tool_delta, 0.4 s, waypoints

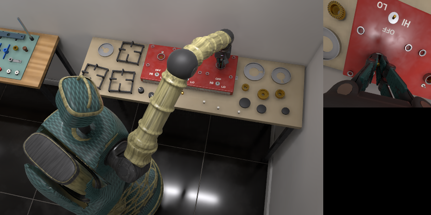R 208 1581 964, 1 100 0, -99 1 17, 8. Base. Camera 2482, -7 91 41, 100 8 0

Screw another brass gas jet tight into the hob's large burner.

R501499498500500500518 B500500500
